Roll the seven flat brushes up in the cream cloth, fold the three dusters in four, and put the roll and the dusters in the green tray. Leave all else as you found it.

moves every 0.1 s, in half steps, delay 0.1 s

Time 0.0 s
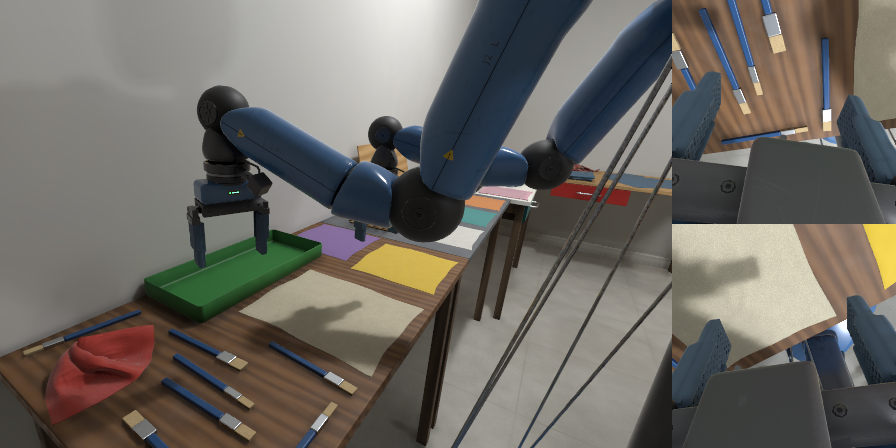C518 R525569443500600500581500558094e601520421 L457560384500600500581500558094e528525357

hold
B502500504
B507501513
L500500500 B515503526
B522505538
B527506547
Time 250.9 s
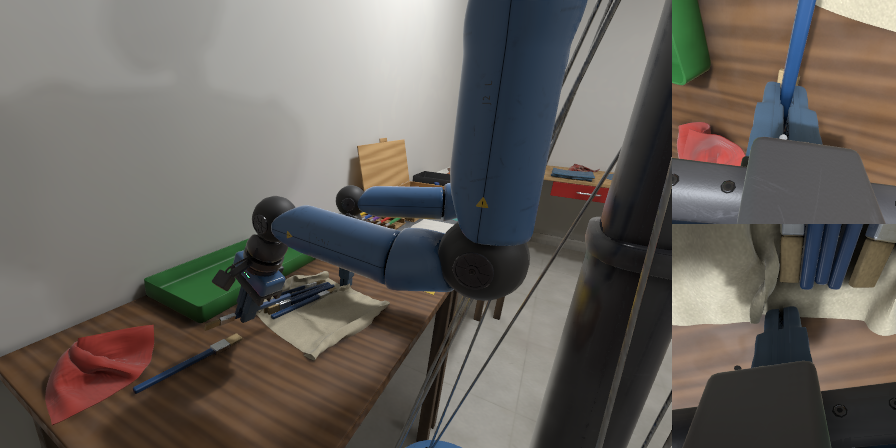C518 R509610457500600501416499554002e586536438 L456597395468592521568538437008e542536342

L455518416513496518500
L459520425510496517500
L470522443509496516500
L480520463510496513500
L490520483
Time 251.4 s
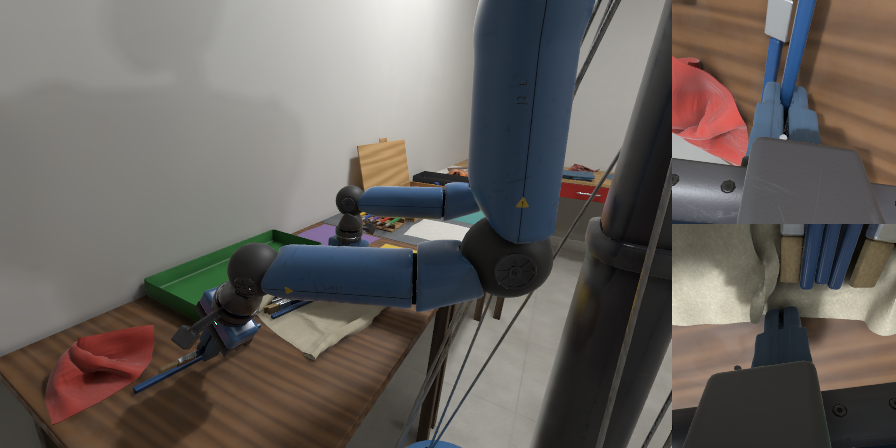C518 R509610457500600501416499554002e586536438 L445602375454583530563555445008e549536343

L496520495
L500520500
L501520502
L501516502
L498508501
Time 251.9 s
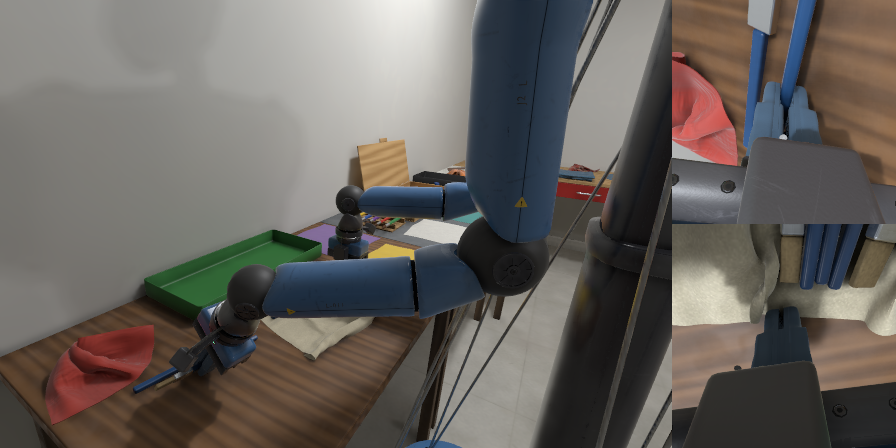C518 R509610457500600501416499554002e586536438 L444607374452582531562557446008e548536344

L498504501
L500500500500500500512
hold
hold
L500500500
hold
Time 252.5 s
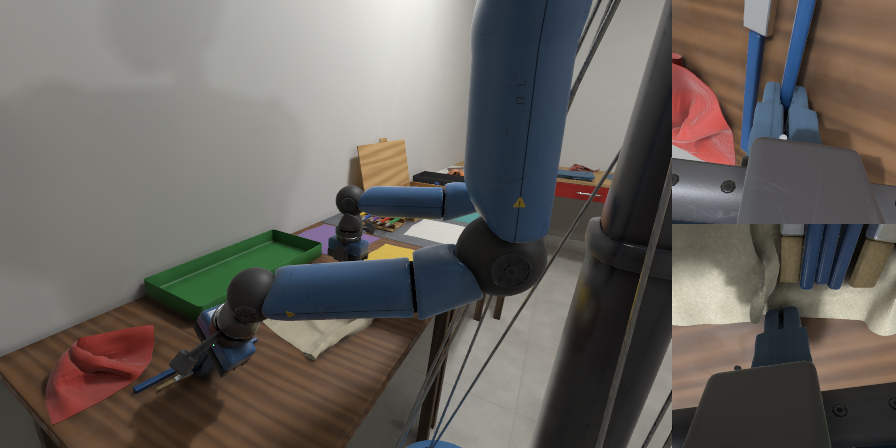C518 R509610457500600501416499554002e586536438 L444608374452582531562557446009e548536344

hold
hold
hold
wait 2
R500494500 L504500499
R500486500 L506492498
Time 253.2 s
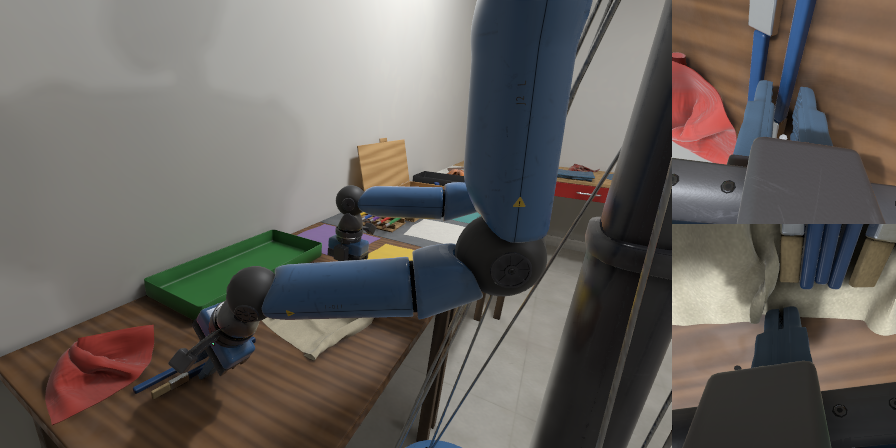C518 R509610457500600501416499554002e586536438 L444607374452582531562557446019e548536344

R500476500 L505482496500500500500
R500470500 L503474498
R500468500 L503472498
R499468498500500500507 L503474500499500498508
R493472498500504500500 L505476506495500494500
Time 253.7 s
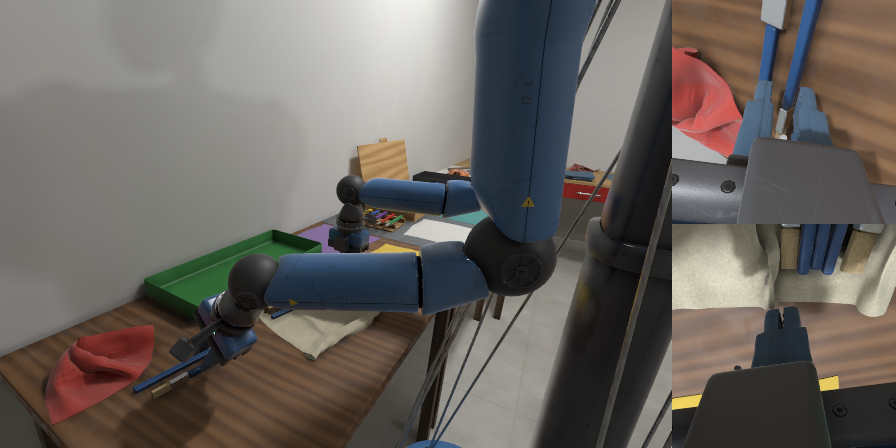C518 R509603457500600501416499554002e587536438 L445602373452582531562557446020e550536343

R486476498500508500511 L506478518492500489515
R476476495500510500500 L508480534488502484500
R468476491500512500517 L511480549487502480523
R460478490498512501500 L513482558487502480500
R457480489497512500505 L514484562486502478507
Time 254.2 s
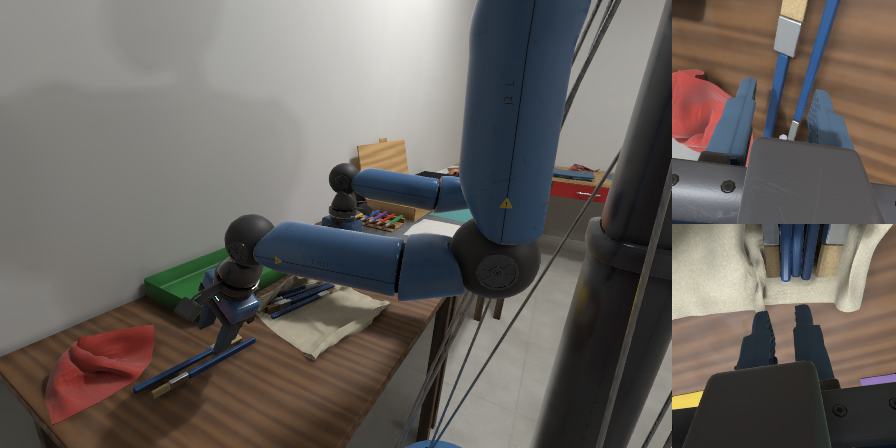C518 R503596455500600501421499561019e583536439 L448596382464590523568542441043e545536343

R457486489499512498500 L514488562486500478500
R459490488500514500500 L513494560487500480500
R460496487500514500500 L513500560488502481500
R459504488498512501500 L512504563490504483500
R455508486498512501500 L512508566491504484500
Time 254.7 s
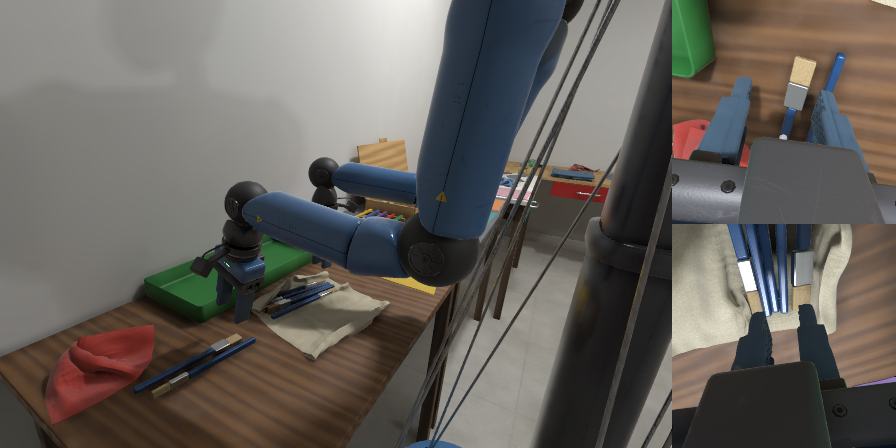C518 R492594452500600500429500570024e572534440 L451594399482598511574521436050e531537349

R454510485500512500500 L510510567491502484500
R456510485500512500500 L509510563491502484500
R462510486500512500500 L509510556491502484500
R473508490500510500500 L507508542492502486500
R482504493501508502500 L506504528494502489500
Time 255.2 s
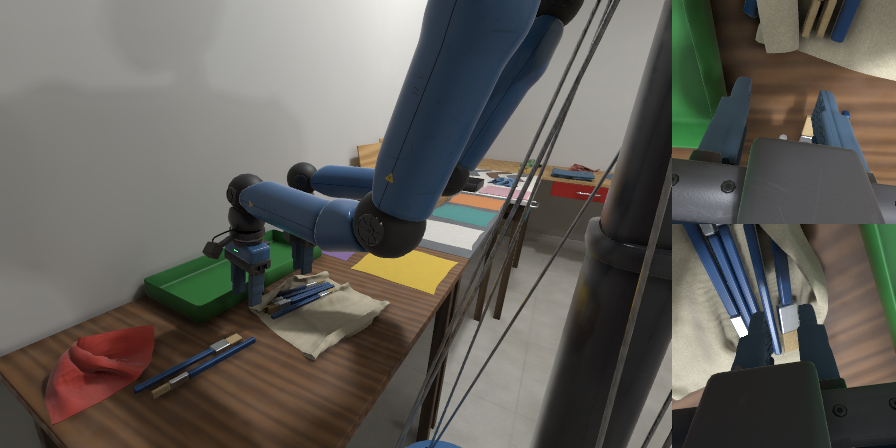C518 R480597448501600500437500578024e560530440 L454597416496600502574504433050e518533361

R492502496 L505500514498502494500
R499500498
L500498500500500500500
hold
hold
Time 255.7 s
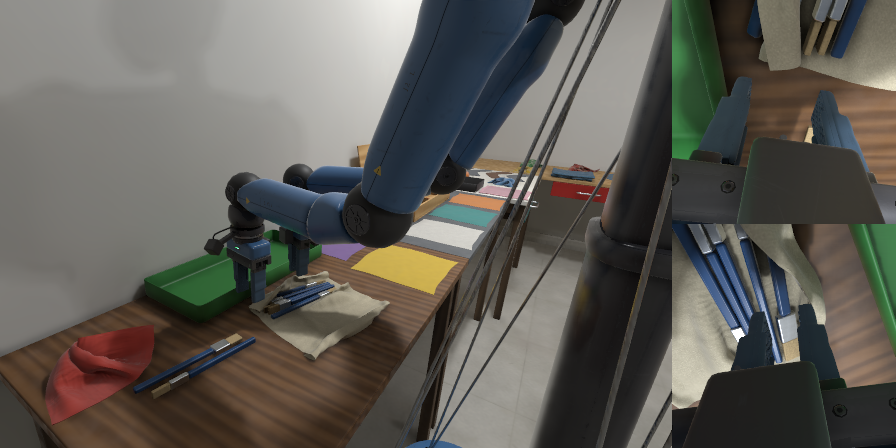C518 R479597448500600501439499579024e558529440 L455597419500600500574499432050e514532366

hold
R500502500 L500504503500500500484
R499506498499502498497 L499506506500500500467
R499510498 L499510508
R497512500498502501500 L497514510501500502460
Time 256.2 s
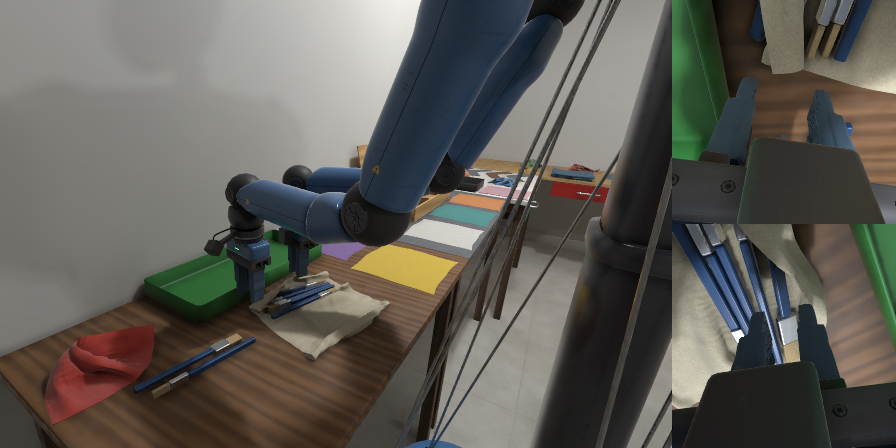C518 R478598448501600500440500580024e557528440 L454599420500600500574499432029e513531367

R497516500 L497516510501500502471
R498518497500502500500 L499516508
R498516497500502500496 L499516506
R499514498 L500516503
R502512499 L501518502
